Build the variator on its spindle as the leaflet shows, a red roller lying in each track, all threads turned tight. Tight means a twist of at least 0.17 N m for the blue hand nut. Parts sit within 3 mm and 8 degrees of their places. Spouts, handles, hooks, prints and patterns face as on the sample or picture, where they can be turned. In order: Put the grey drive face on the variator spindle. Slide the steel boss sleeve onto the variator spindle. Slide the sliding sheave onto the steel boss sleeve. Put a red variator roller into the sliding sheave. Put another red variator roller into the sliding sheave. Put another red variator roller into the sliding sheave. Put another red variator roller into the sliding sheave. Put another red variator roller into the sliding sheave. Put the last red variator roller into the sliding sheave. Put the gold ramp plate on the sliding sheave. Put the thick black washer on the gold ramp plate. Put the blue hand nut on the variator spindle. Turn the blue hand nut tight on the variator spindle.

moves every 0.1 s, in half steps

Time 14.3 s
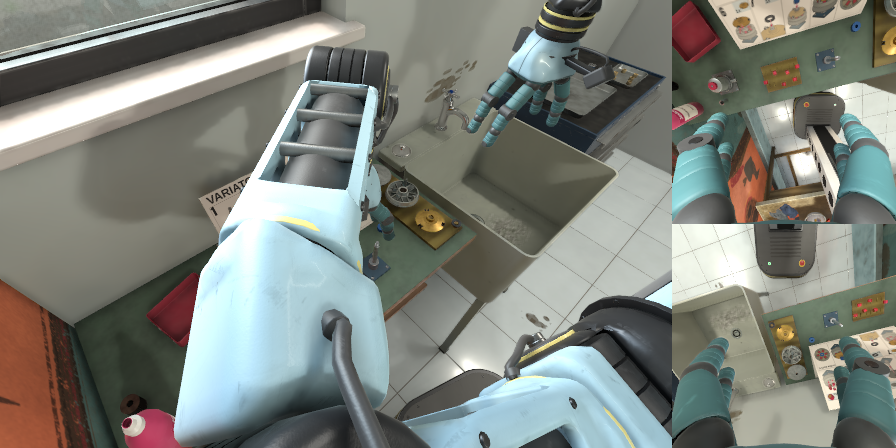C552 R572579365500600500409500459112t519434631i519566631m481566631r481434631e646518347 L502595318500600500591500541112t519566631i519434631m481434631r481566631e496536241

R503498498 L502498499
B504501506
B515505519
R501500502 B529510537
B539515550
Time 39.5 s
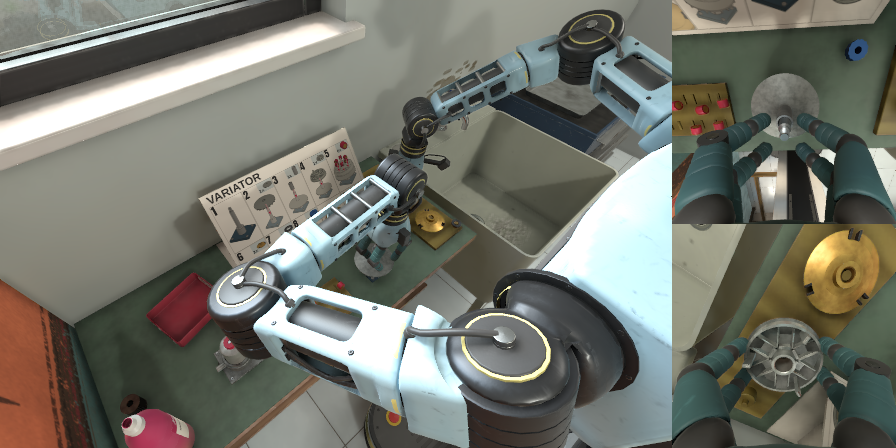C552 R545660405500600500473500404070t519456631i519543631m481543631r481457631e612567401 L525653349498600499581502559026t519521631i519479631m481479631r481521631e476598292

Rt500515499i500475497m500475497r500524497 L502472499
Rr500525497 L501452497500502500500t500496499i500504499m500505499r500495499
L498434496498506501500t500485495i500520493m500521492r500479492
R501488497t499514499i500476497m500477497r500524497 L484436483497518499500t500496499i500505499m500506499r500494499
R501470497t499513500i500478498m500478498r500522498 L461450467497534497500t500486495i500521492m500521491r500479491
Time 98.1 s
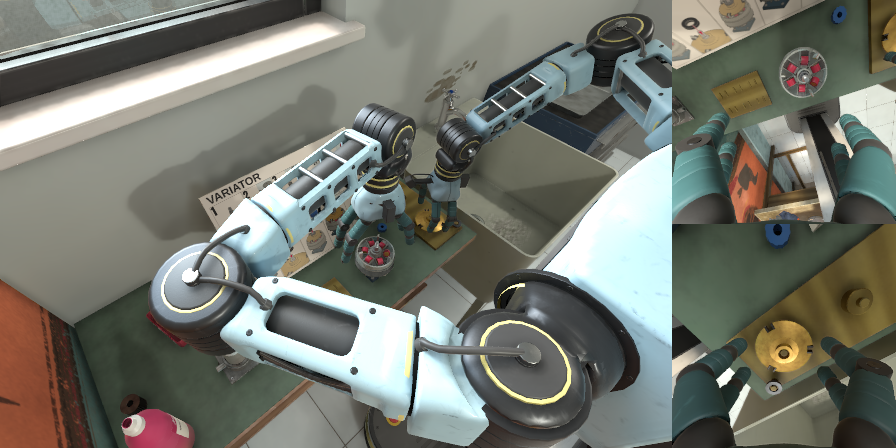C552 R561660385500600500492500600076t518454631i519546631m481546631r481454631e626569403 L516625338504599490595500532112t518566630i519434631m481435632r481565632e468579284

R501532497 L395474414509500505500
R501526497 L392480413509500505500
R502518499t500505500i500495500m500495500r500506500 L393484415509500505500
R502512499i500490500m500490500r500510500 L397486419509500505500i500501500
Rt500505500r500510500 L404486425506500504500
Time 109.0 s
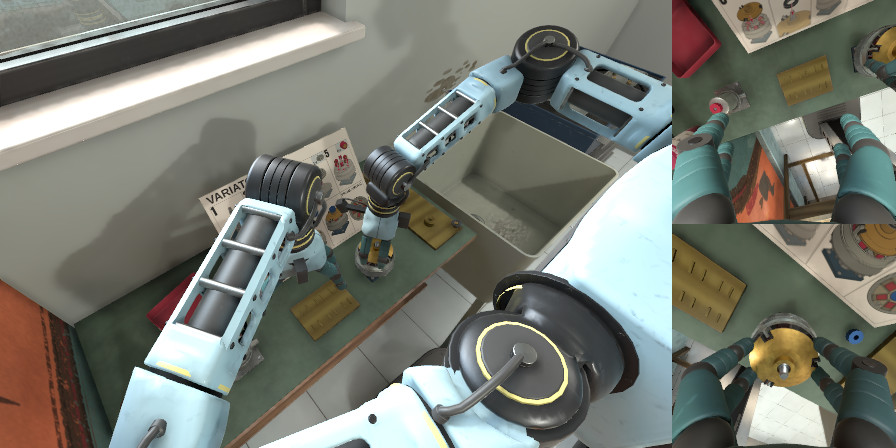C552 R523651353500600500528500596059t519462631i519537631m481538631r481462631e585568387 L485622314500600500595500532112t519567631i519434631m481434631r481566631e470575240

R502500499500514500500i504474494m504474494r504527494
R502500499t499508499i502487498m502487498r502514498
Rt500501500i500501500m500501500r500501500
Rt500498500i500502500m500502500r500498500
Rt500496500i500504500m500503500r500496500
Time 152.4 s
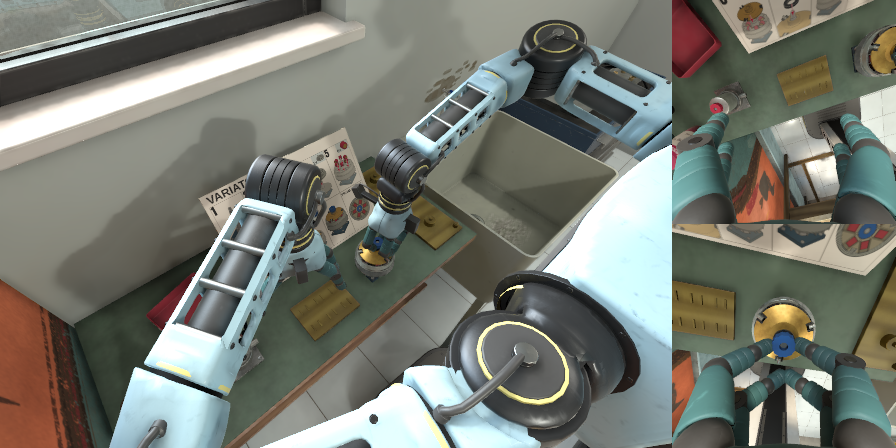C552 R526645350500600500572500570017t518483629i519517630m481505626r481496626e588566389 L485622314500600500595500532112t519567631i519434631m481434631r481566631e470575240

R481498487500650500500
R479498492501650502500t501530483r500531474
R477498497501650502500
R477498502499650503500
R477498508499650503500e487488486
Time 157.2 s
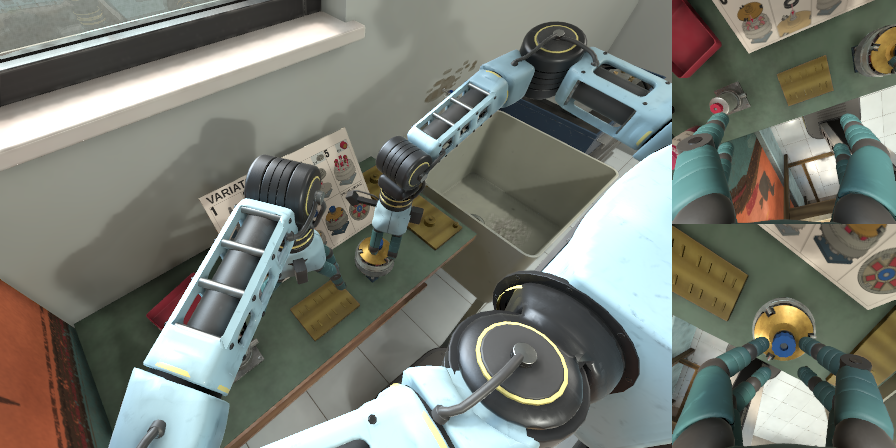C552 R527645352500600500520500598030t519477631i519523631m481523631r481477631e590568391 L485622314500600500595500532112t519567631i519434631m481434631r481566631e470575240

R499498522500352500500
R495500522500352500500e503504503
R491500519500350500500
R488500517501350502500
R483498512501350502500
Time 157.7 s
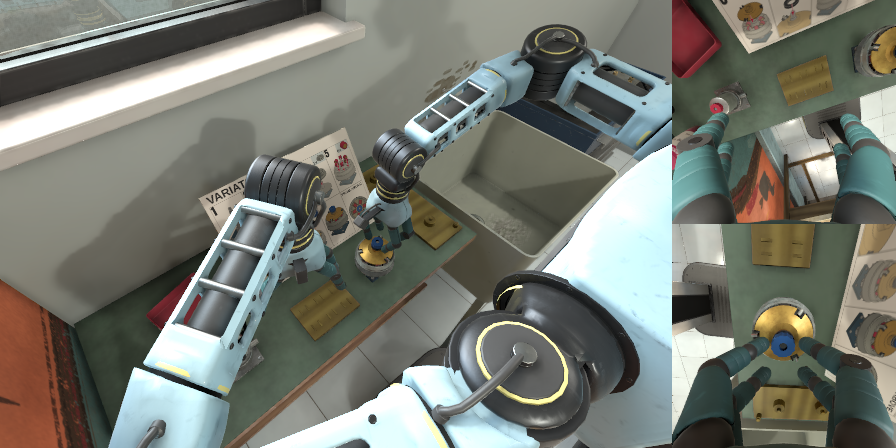C552 R526645357500600500424500565030t519477631i519523631m481523631r481477631e591569392 L485622314500600500595500532112t519567631i519434631m481434631r481566631e470575240

R482498508501354502500
R482498504502368499500
R485500500502388499500t500505500i500494500m500495500r500505500
R488500499500422500500
R496500500500456500500t500505500i500494500m500495500r500505500
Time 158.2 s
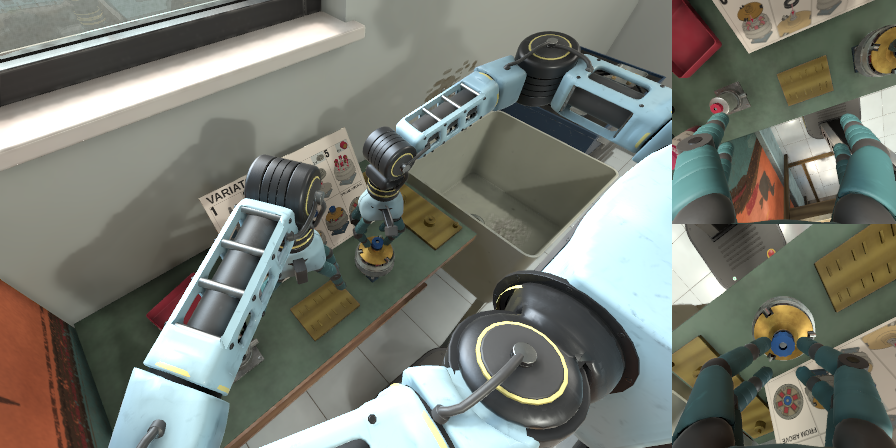C552 R522645358500600500401500486025t519479631i519521631m481521631r481479631e588571390 L485622314500600500595500532112t519567631i519434631m481434631r481566631e470575240

R500498500501480502500t500499500i500495500m500495500r500505500
Rt499507498i500490496m500491497r500509497
Rt499520491i500471485m500473486r500527486
R502500499500500500500t500531483i500457470m500461472r500539472
Rt500532481i500456466m500465473r500534473
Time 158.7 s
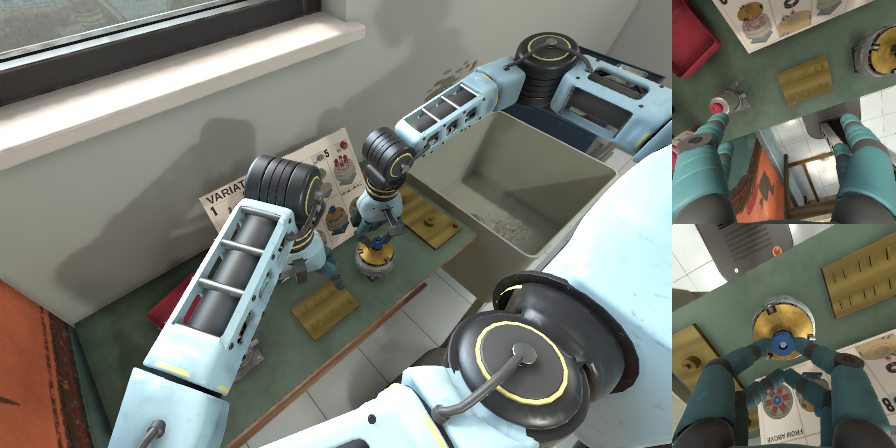C552 R521645358500600500404500472018t518482630i519516631m481505626r481495626e588571390 L485622314500600500595500532112t519567631i519434631m481434631r481566631e470575240

R502498499t500531482i500456467m500470477r500529477
R504498500500518500500t500530483i500456468m500471478r500529478
R509498500500546500500
R515498500500582500500i500456467
R521498497500614500500e512488508
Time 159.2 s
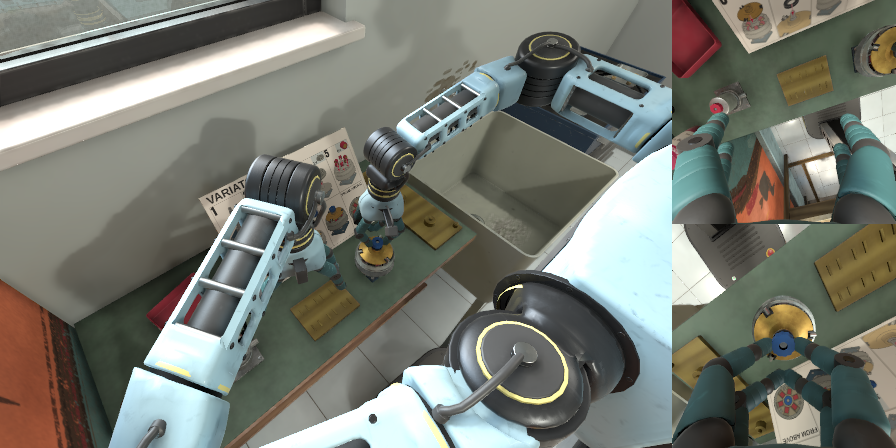C552 R522645358500600500400500493017t519483630i519516631m481505626r481495626e589571391 L485622314500600500595500532112t519567631i519434631m481434631r481566631e470575240

R522498494498634501500e509484505
R522498490498644501500e509486505
R520498486498646501500
R518498481500648500500
R512498479500648500500
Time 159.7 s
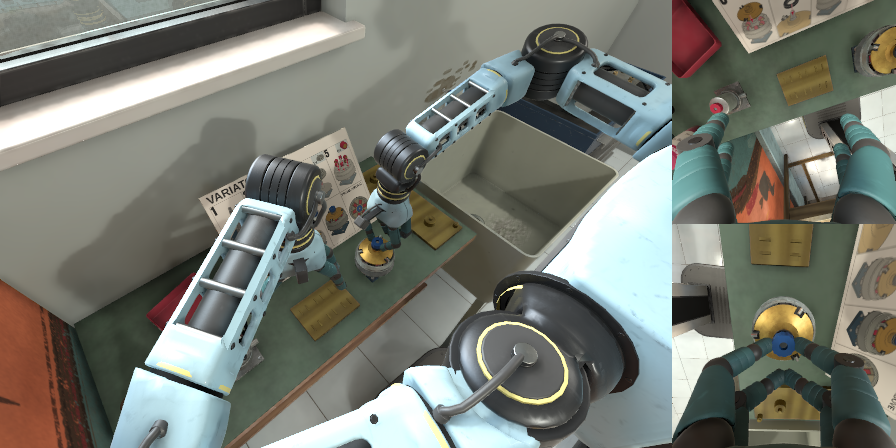C552 R526646356499600500432499574017t519483630i519516631m481505626r481495626e591568392 L485622314500600500595500532112t519567631i519434631m481434631r481566631e470575240

R509498476498646501500
R503498477498646501500
R498498477498646501500t500530484i500457468
R494498477498648501500e483490486
R488498479498648501500
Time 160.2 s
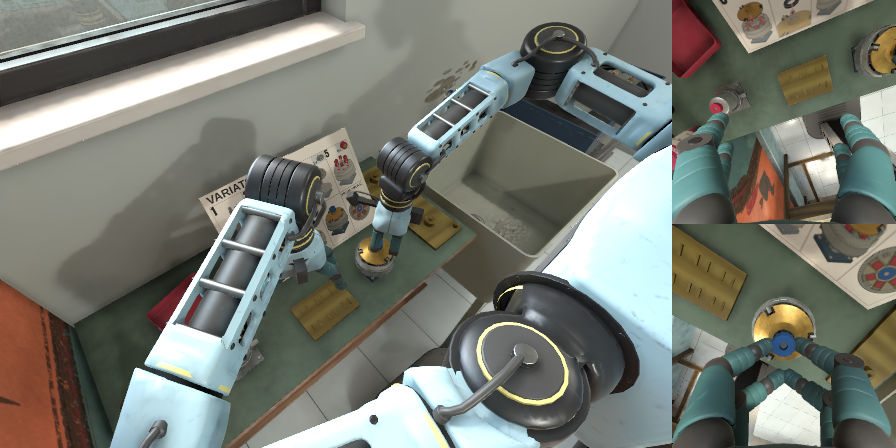C552 R527646351500600500541500591017t518483630i519516631m481505626r481495626e589567390 L485622314500600500595500532112t519567631i519434631m481434631r481566631e470575240

R485498482498646501500
R481498487500646500500t500529485m500472479r500528479
R478498490501646502500
R478498495501646502500
R478498499499646503500
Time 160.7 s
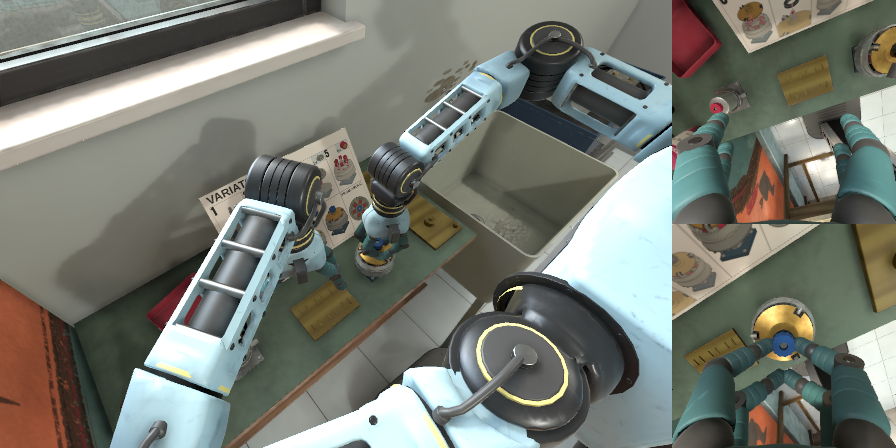C552 R523646348500600500600500509017t518483630i519517631m481505626r481495626e585566387 L485622314500600500595500532112t519567631i519434631m481434631r481566631e470575240

R478498506499646503500i499457469m500472480
R480498509498638501500i499457469
R483498512500622500500i499457469
R489498509500592500500t501528485i499457469
R494498507501554502500i499458470m500473480r500527480
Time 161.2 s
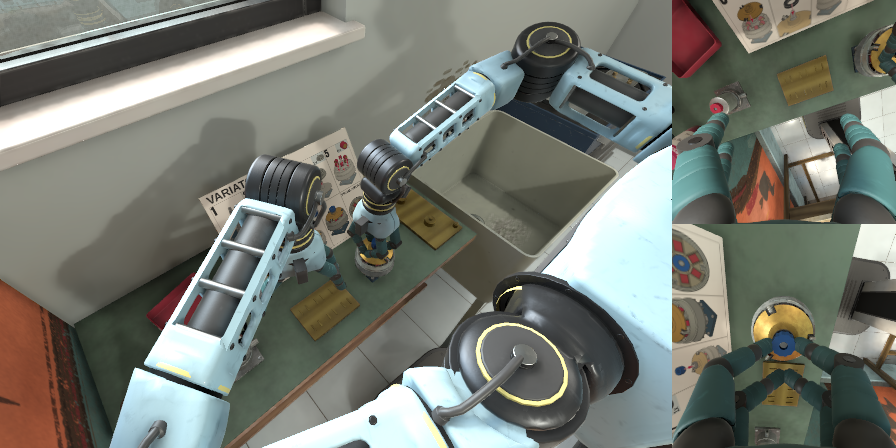C552 R519646350500600500567499425017t518483630i519517631m481505626r481495626e583566385 L485622314500600500595500532112t519567631i519434631m481434631r481566631e470575240

hold
hold
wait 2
Rt500515494i499476488m500485491r500515491
Rt499500500i500499500m500500501r500501500
Rt500498500i500502500m500502500r500498500
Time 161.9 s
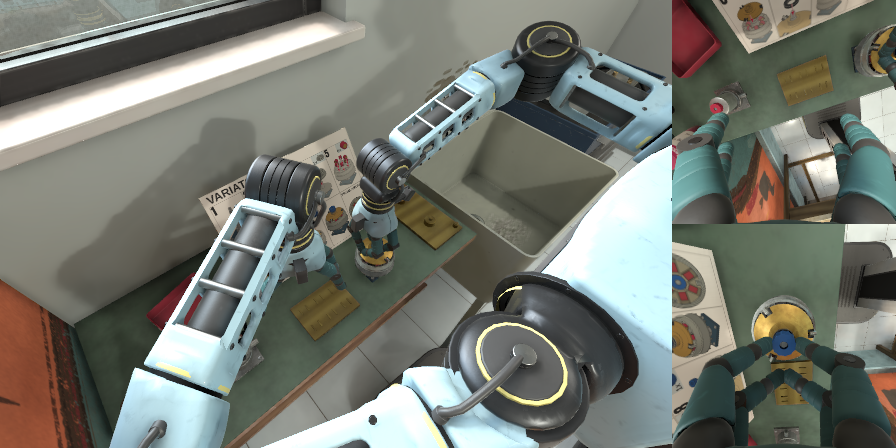C552 R519646350499600500558500419018t520483630i519517631m481505626r481495626e583565385 L485622314500600500595500532112t519567631i519434631m481434631r481566631e470575240

Rt500496500i500503500m500504500r500496500
Rt500496500i500503500
Rt500497500
Rt500501500m500502500
Rt500501500i500501499m500508502r500492502
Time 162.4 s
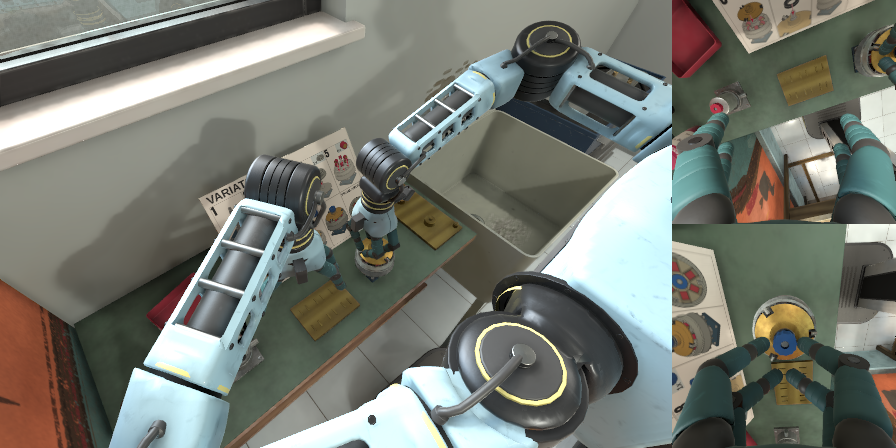C552 R519646350499600500559500419027t519478630i519522631m481510627r481491627e583565385 L485622314500600500595500532112t519567631i519434631m481434631r481566631e470575240

R505498498500484500500t500500501m500510503r500490503
R508498494500456500500t499498501i500501500m500510504r500489504
R513498490500420500500m500508503r500492503
R517498490502390499500e503498503
R522498490502372499500r500497501
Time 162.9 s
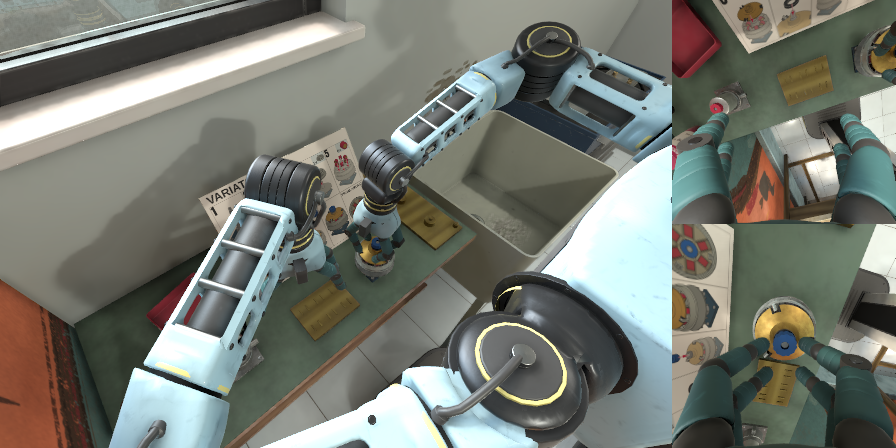C552 R520645349500600500584500446029t518477631i519523631m481521631r481479631e583566385 L485622314500600500595500532112t519567631i519434631m481434631r481566631e470575240

R523498494500364500500
R525498497500360500500m500501500
R525498502500360500500r500499500
R522500505500368500500
R519500507500382500500
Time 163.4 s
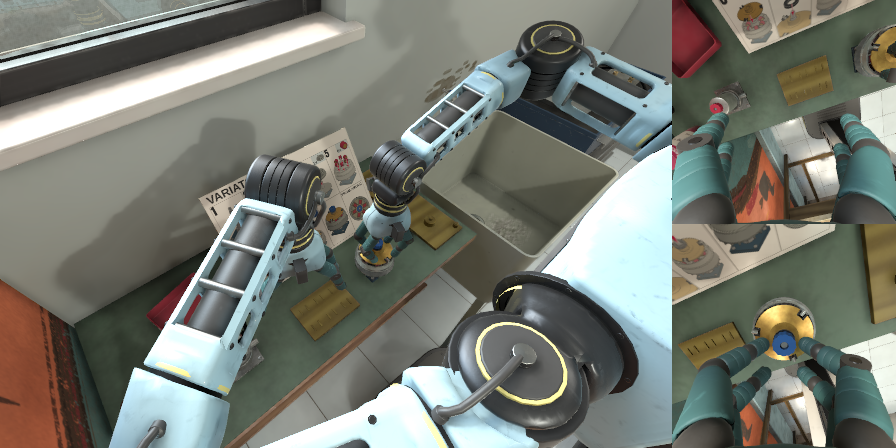C552 R525645349500600500591500541029t518477631i519523631m481523631r481477631e586566388 L485622314500600500595500532112t519567631i519434631m481434631r481566631e470575240

R514500507500410500500
R510498507500442500500
R506498504500470500500t500505500i500495500m500495500r500505500
hold
Rt500505500i500494500m500495500r500505500
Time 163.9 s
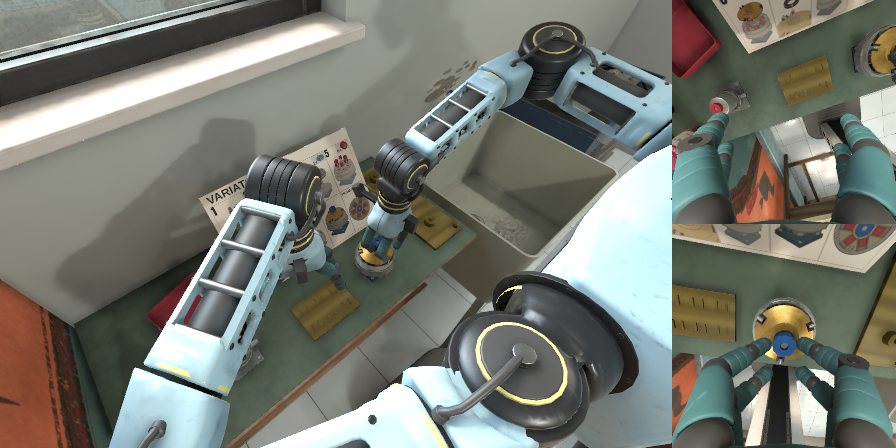C552 R526645350500600500566500575023t518481631i519520631m481520631r481480631e588567389 L485622314500600500595500532112t519567631i519434631m481434631r481566631e470575240

Rt500505500i500494500m500495500r500505500
Rt501500500i500499500m500495500r500505500
Rm500495500r500505500
Rt500499499i500500499m500495500r500505500
Rm500495500r500505500
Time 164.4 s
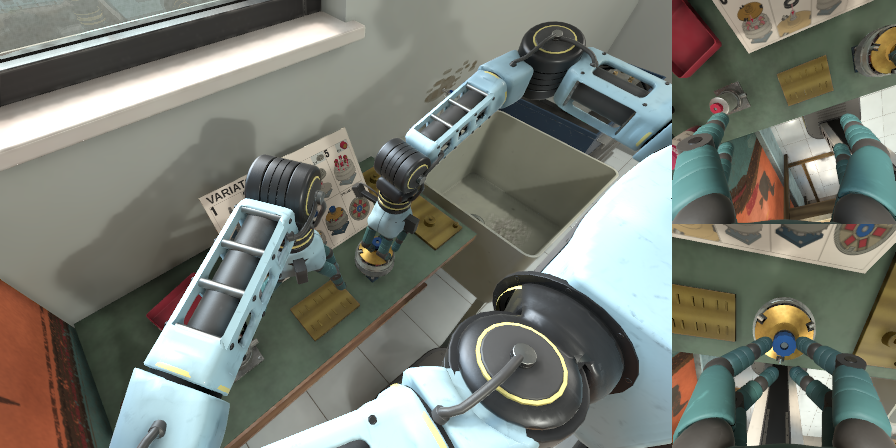C552 R526645350500600500566500575023t519481631i519520632m481513631r481487631e588567389 L485622314500600500595500532112t519567631i519434631m481434631r481566631e470575240

Rm500495500r500505500
Rm500495500r500505500
Rm500495500r500505500
Rm500495500r500505500
Rt500512496i500480493m500483491r500517491
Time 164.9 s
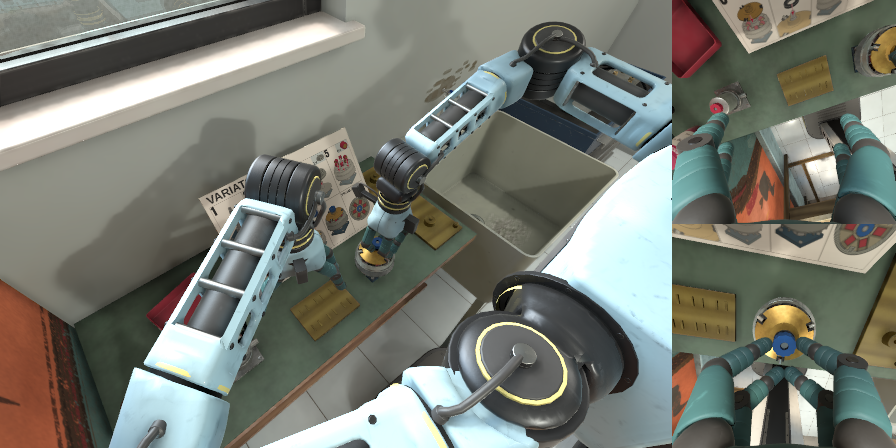C552 R526645350500600500566500575023t519481631i519520631m481507631r481493631e588567389 L485622314500600500595500532112t519567631i519434631m481434631r481566631e470575240

Rt500524489i500463479m500467476r500533476
Rt500532481i500453465m500459460r500541460
Ri500455465m500460461r500540461
Rt500531482i500454465m500460462r500540462
R504500498
R504502498
R504506498
R502508499
R502508499
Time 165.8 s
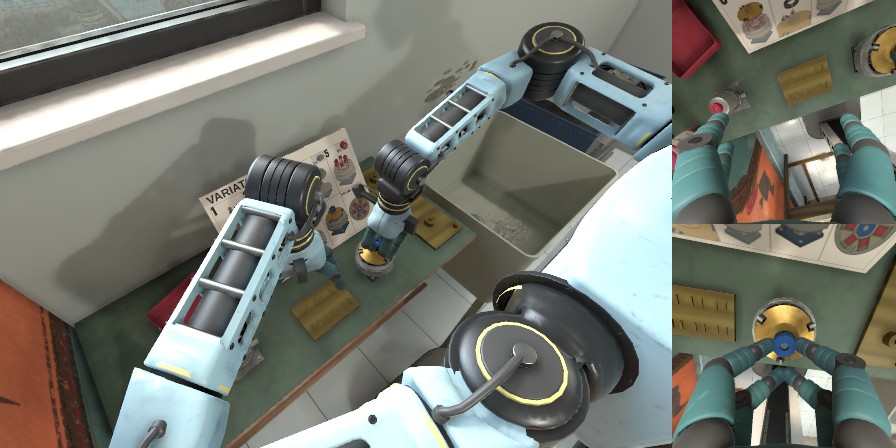C552 R526646350500600500566500575017t519484629i519517631m481504630r481496630e588567389 L485622314500600500595500532112t519567631i519434631m481434631r481566631e470575240

R502510499
hold
hold
R501508497500514500500
R500508496500530500500
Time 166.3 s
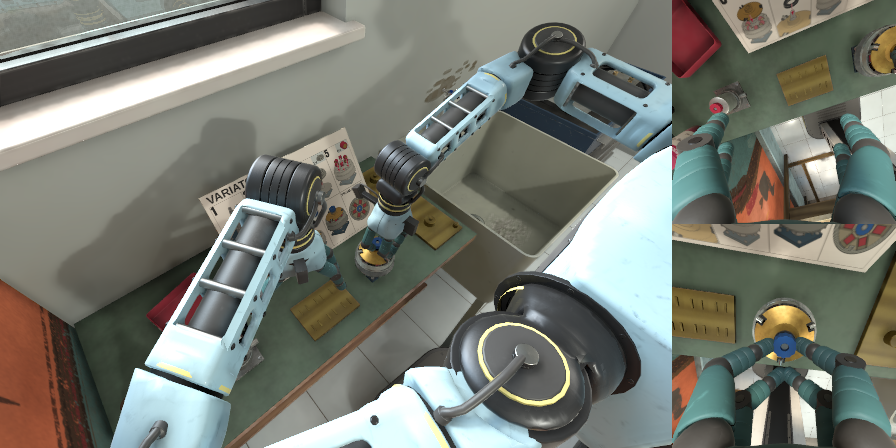C552 R526646350499600501569500573017t519484629i519517631m481504630r481496630e588567389 L485622314500600500595500532112t519567631i519434631m481434631r481566631e470575240

R498508495498542501500
R498508495497548499500
R496508495497548499500
R496508495497548499500
R496508495497548499500
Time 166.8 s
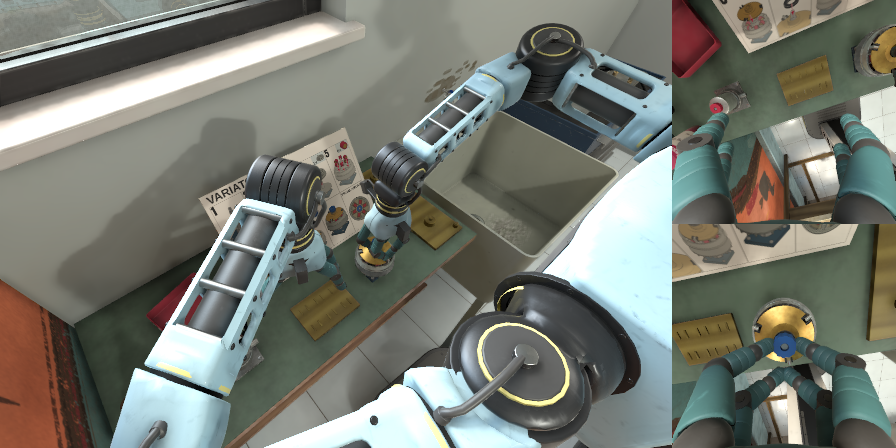C552 R525646349499600501589500546017t519484629i519517631m481504630r481496630e586567388 L485622314500600500595500532112t519567631i519434631m481434631r481566631e470575240

R496508495498548501500e493500494
R496508495498548501500e493500494
R495508498498548501500e493500494
R495508498497548499500e493502494
R495508498497548499500
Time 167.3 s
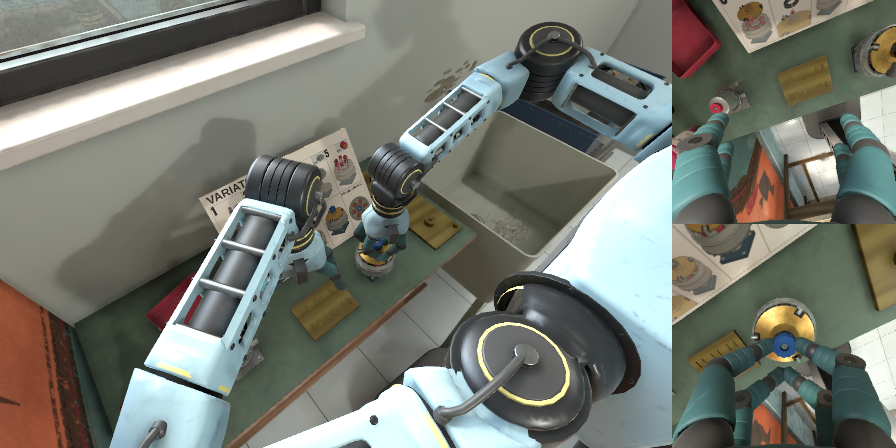C552 R523646349500600501599500514017t519484629i519517631m481504630r481496630e585566387 L485622314500600500595500532112t519567631i519434631m481434631r481566631e470575240

R495508498498546501500
R497508497498540501500
R497508499498526501500
R499508498498514501500
hold
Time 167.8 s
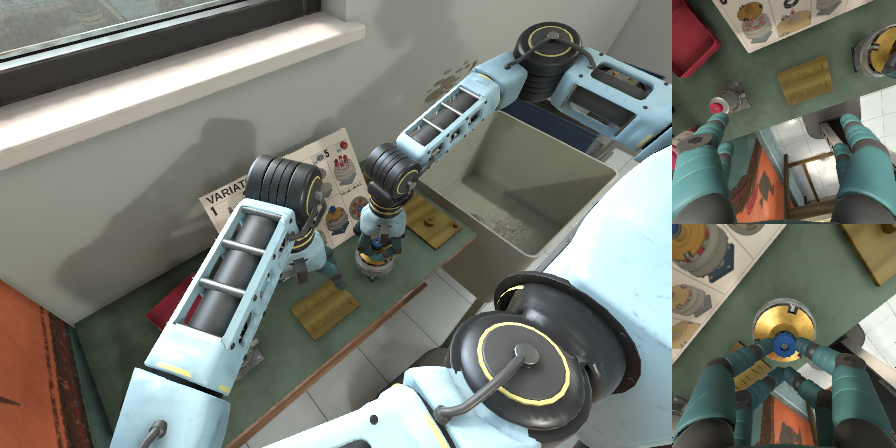C552 R522646349500600501600500492017t519484629i519517631m481504630r481496630e584566386 L485622314500600500595500532112t519567631i519434631m481434631r481566631e470575240

hold
hold
R499508498498516501500
R497508499498532501500
R496508500498546501500
R494508501498550501500
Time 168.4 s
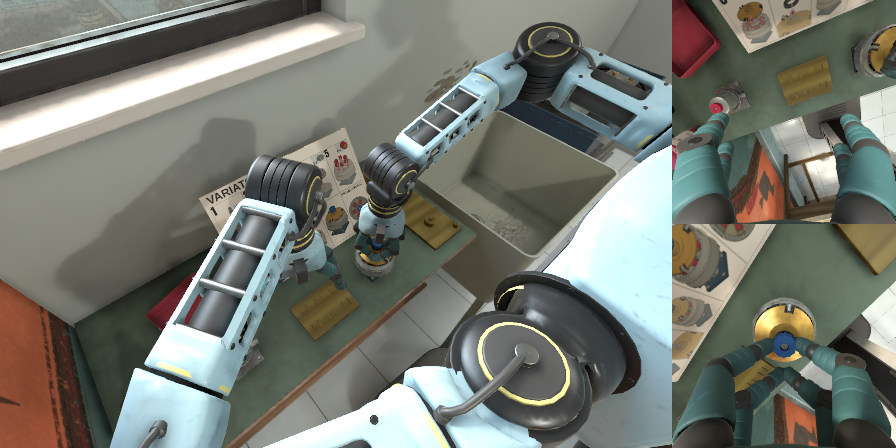C552 R522646349500600501598500478017t519484629i519517631m481504630r481496630e584566386 L485622314500600500595500532112t519567631i519434631m481434631r481566631e470575240

R494508501498546501500
R496508500498542501500t500530484i500454464
R497508499498528501500
hold
hold
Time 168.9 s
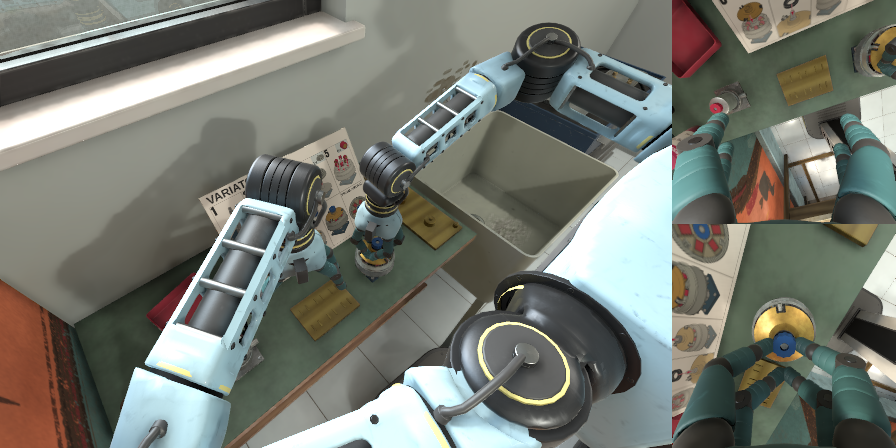C552 R521646349500600501589500454017t518484629i519517631m481504630r481496630e583566385 L485622314500600500595500532112t519567631i519434631m481434631r481566631e470575240

hold
hold
R500508500499518503500
R496508502499534503500
R495508502499546503500
R495508502498548501500
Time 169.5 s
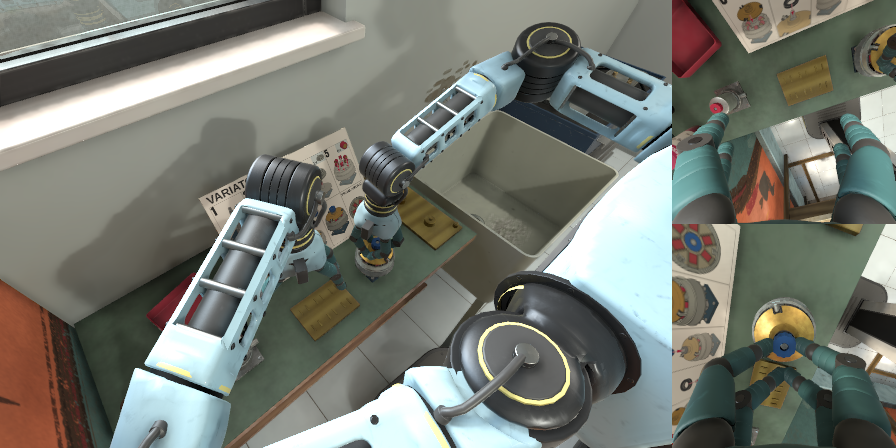C552 R520646349500600501581501442017t518484629i519517631m481504630r481496630e583566385 L485622314500600500595500532112t519567631i519434631m481434631r481566631e470575240

R495508502498546501500
R495508504498542501500
R496508502499530503500
hold
hold
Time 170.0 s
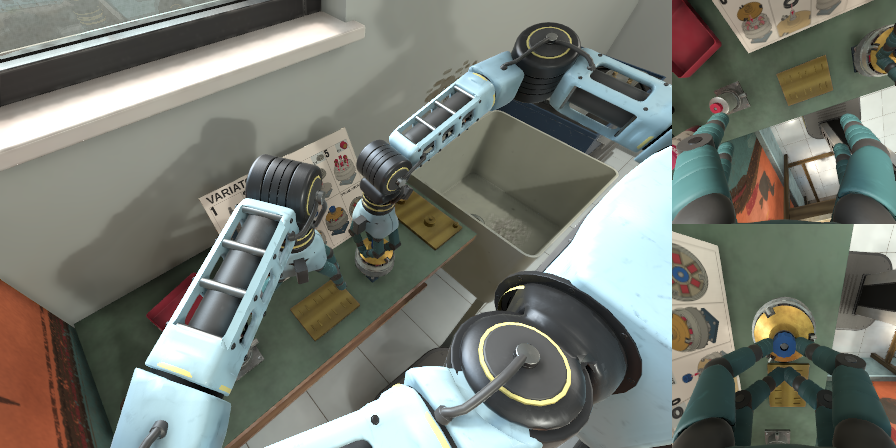C552 R519646350500600501564500423017t518484629i519517631m481504630r481496630e582566385 L485622314500600500595500532112t519567631i519434631m481434631r481566631e470575240

hold
hold
R498508501498518501500
R497508503498534501500
R497508503498544501500
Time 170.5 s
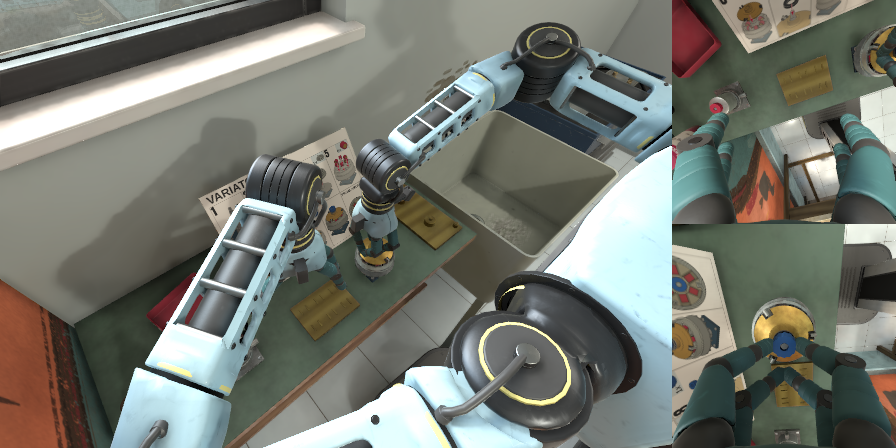C552 R519646351500600500555500417017t518484629i519517631m481504630r481496630e582566385 L485622314500600500595500532112t519567631i519434631m481434631r481566631e470575240

R497508503499542503500
R499508503501530502500
R498508501
hold
hold
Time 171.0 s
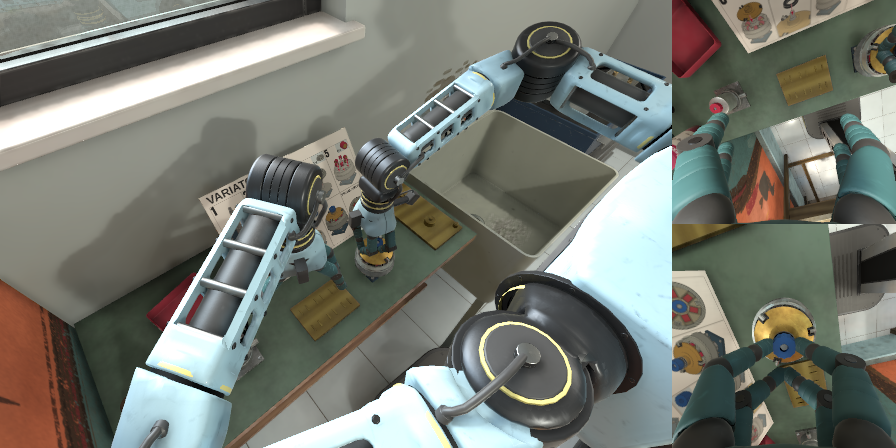C552 R519646351500600501542501409017t518484630i519517630m481504630r481496630e582565384 L486622314500600500595500532112t519567631i519434631m481434631r481566631e470575240

hold
R498506501499518503500
R497506503499534503500
R495508504499544503500
R498508505498542501500
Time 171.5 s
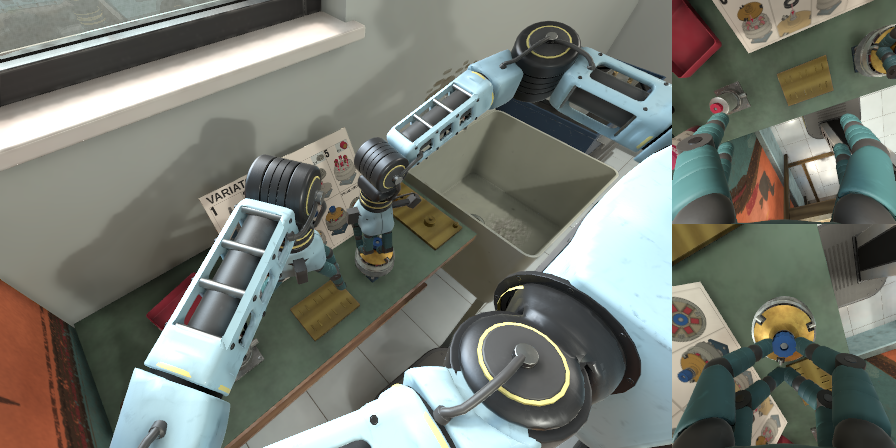C552 R518646352500600500526500403017t518484630i519517630m481504630r481496630e582565384 L485622314500600500595500532112t519567631i519434631m481434631r481566631e470575240

R500506504498530501500
hold
hold
R504506500501502502500
hold
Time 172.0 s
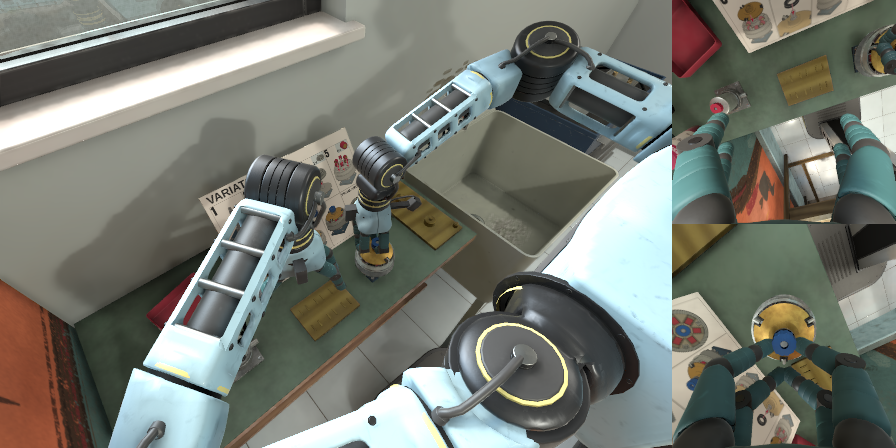C552 R518646352500600500517500401017t518484629i519517630m481504630r481496630e582565384 L485622314500600500595500532112t519567631i519434631m481434631r481566631e470575240

hold
Ri499454464
R504502500
R504498500
R504496500t501516493i499473486m500476484r500524484
R504496500t500501500i500500499m500499500r500499500
Rt500498500i500502500m500502500r500498500
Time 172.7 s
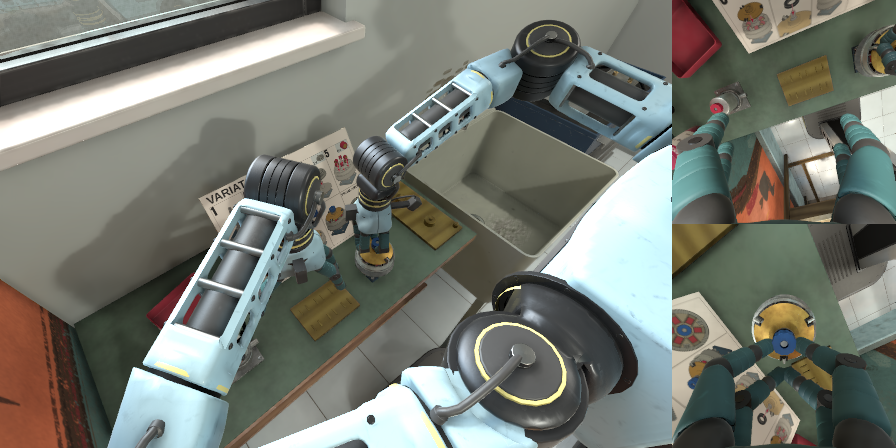C552 R518646352500600500517500401017t518484630i519517631m481505630r481495630e583565385 L485623314500600500595500532112t519567631i519434631m481434631r481566631e470575240

Rt500496500i500504500m500504500r500496500
Rt500490500i500508500m500514500r500487500
Rt501489501i500509500m500516500r500484500
Rt501493501i500504500m500514500
Rt501501501i500499500r500492500
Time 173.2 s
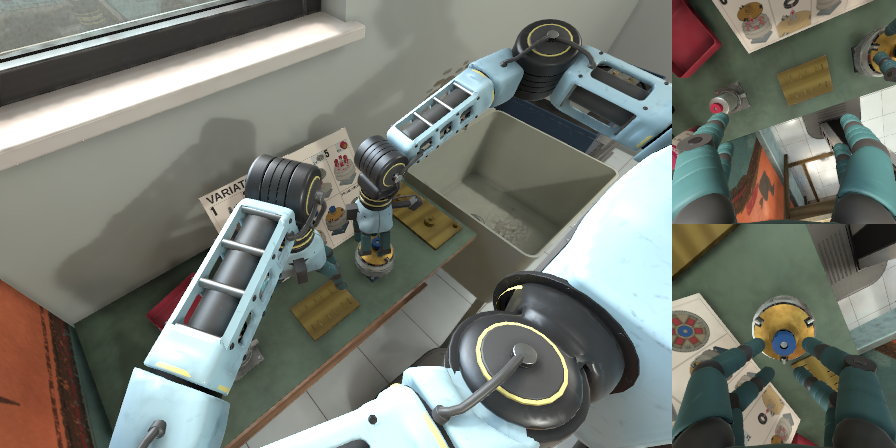C552 R518646352500600500516500401037t518473630i519526631m481518631r481481631e583565385 L485622314500600500595500532112t519567631i519434631m481434631r481566631e470575240

Rm500504500r500496500
Ri500498500
hold
hold
R502482499
R504462500t500494500i500506500m500507500r500493500
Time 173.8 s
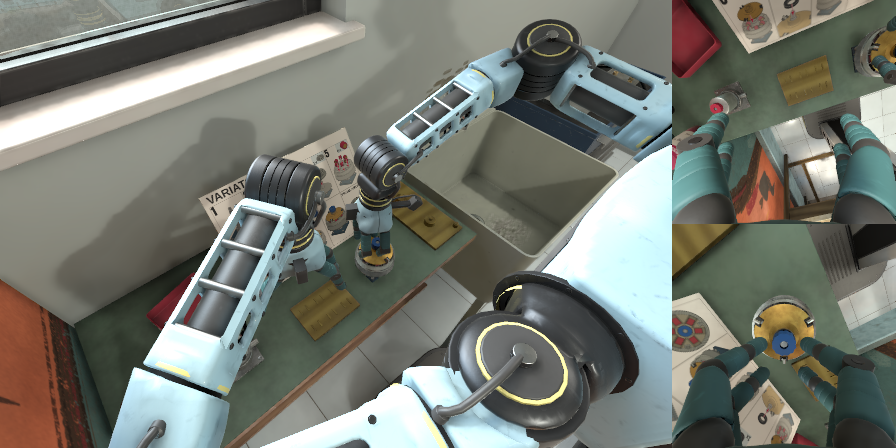C552 R518645352500600500516500401033t519475631i519525631m481524631r481476631e583564385 L485622314500600500595500532112t519567631i519434631m481434631r481566631e470575240

R512434501t500482500i500518500m500519500r500482500
R525416506t500471500i500529500m500530500r500471500
R546416514t500465500i500536500m500536500r500464500
R571428525e566450534
R596450533m500516499
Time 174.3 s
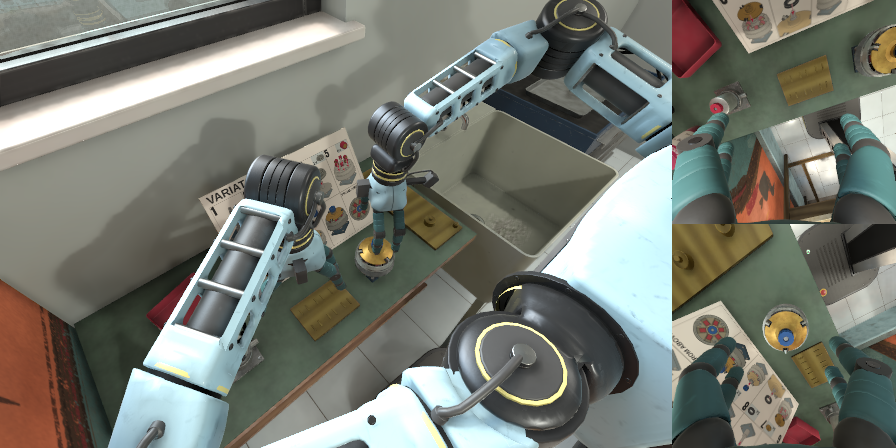C552 R524630354499600500516501401106t519438632i519560632m481560632r481440632e590556389 L485622314500600500595500532112t519567631i519434631m481434631r481566631e470575240

R611466537
R617478539
R611482537
R590486529
R566492520
